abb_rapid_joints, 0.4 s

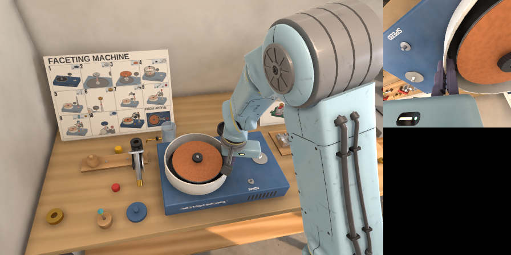R joints 59 26 -26 129 14 35 -7, 129 -375 104, 1 0 -100, 97 -26 0, 3. Torso joints 477. Base. Camera 344 29 690, -16 -69 -71, -98 19 4
MoveAbsJ [58.7,25.7,-26.0,128.7,14.1,35.0,-6.6], vmax, fine, tool0;
g_MoveTo 2.9;
Set_torso [477.2];
Set_base [0.0,0.0,0.0];

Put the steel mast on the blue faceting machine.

MoveAbsJ [58.9,26.0,-25.6,128.7,14.4,34.7,-7.0], vmax, fine, tool0;
g_MoveTo 13.0;
Set_base [0.1,0.0,0.0];
